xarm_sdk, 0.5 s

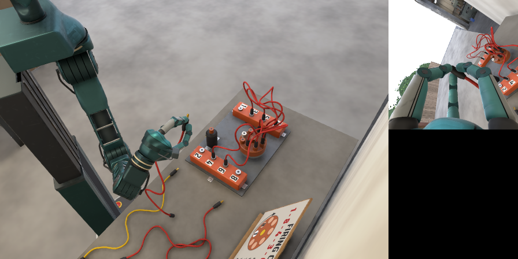R 309 -276 510, 90 43 -9, -12 5 -99, 13, tips 0 -12 152, 14 8 152, -14 8 152. Base. Camera 149 -841 1180, 20 61 -77, 91 -40 -8
arm.set_servo_cartesian([308.8, -276.2, 510.3, -95.1, 5.6, -65.0])
arm.set_gripper_position(73)
arm.move_thumb(0.0, -12.1, 152.4)
arm.move_index(13.7, 7.9, 152.5)
arm.move_middle(-13.9, 8.0, 152.4)
base.move(0.0, 0.0, 0.0)

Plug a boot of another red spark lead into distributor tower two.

arm.set_servo_cartesian([310.4, -275.5, 508.1, -95.9, 5.4, -65.0])
arm.set_gripper_position(0)
arm.move_thumb(0.0, -11.5, 152.2)
arm.move_index(0.8, 2.0, 145.5)
arm.move_middle(-2.3, 2.2, 146.4)
